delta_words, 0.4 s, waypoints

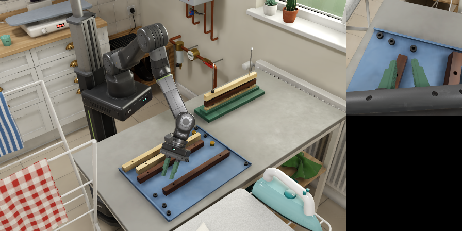R -64 1061 1016, -34 75 -57, -86 0 50, 27. Base. Camera 1146, -2 60 80, 100 4 0

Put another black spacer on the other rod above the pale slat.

R left 17 down 25 near 93 cw 6 B500500500
